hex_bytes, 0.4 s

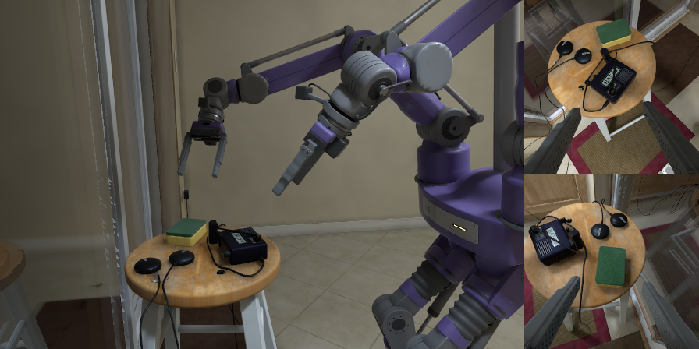R -160 226 924, -15 76 -63, -97 0 23, 80. L 52 196 707, -51 82 25, 46 2 89, 80. Camera 1110, 0 25 97, 100 0 0

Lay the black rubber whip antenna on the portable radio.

8008008008008008000137FE7FE7EF800800800004
